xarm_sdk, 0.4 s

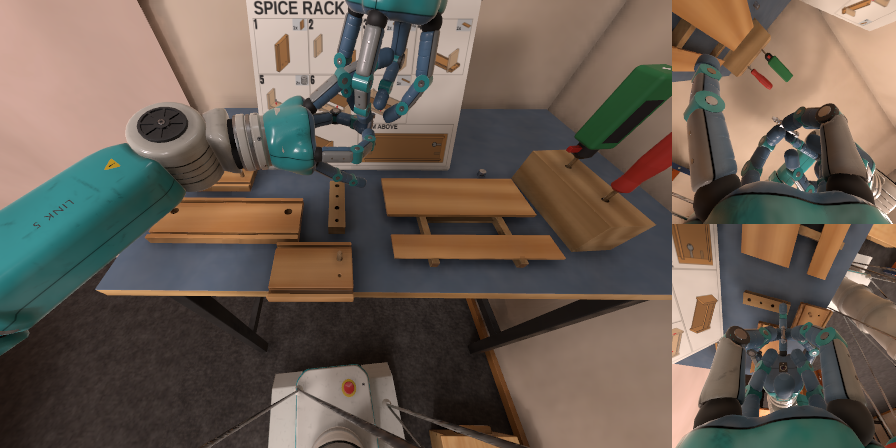R 408 -73 213, -3 9 -100, -82 56 8, 27, tips 0 -20 123, 20 0 123, 0 20 123, -20 0 124. L 409 -73 182, 17 -98 -5, 98 17 0, 1, tips 0 7 111, 82 0 119, 0 -7 111, -76 0 122. Base. Head -5 52. Camera 151 -7 330, 61 -5 -79, -9 -100 0
right.set_servo_cartesian([408.5, -72.7, 213.4, 175.7, 3.5, -124.8])
right.set_gripper_position(180)
right.move_thumb(0.0, -19.7, 123.0)
right.move_index(19.7, 0.0, 123.5)
right.move_middle(0.0, 20.4, 123.4)
right.move_ring(-19.8, 0.0, 123.6)
left.set_servo_cartesian([408.9, -73.3, 181.6, -180.0, 87.3, 100.0])
left.set_gripper_position(9)
left.move_thumb(0.0, 7.4, 110.8)
left.move_index(82.3, 0.0, 118.7)
left.move_middle(0.0, -7.4, 110.8)
left.move_ring(-75.5, 0.0, 121.8)
base.move(0.0, 0.0, 0.0)
head.move(-5.1, 52.0)

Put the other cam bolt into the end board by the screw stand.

right.set_servo_cartesian([408.3, -72.4, 201.7, 175.7, 3.5, -125.2])
right.set_gripper_position(96)
right.move_thumb(0.0, -13.4, 120.8)
right.move_index(9.7, 0.0, 119.6)
right.move_middle(0.0, 10.6, 119.6)
right.move_ring(-9.3, 0.0, 119.8)
left.set_gripper_position(0)
left.move_thumb(0.0, 5.3, 109.5)
left.move_index(82.2, 0.0, 118.8)
left.move_middle(0.0, -3.3, 107.8)
left.move_ring(-75.2, 0.0, 122.0)
head.move(-5.2, 52.0)
